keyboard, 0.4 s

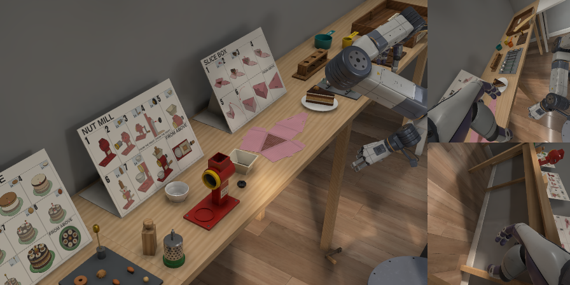R 602 1258 1765, -26 82 50, -89 0 -46, 50, tips 15 14 125, 24 79 126, 6 79 126, -10 41 66, -22 39 59. L 589 782 1673, 0 100 0, 18 0 -98, 75, tips 15 -2 125, 24 -91 125, 6 -92 126, -10 -40 66, -21 -39 59. Base. Camera 1956, 0 55 84, 100 -1 0

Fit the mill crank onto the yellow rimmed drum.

L> x1 B -1 -68 0.1
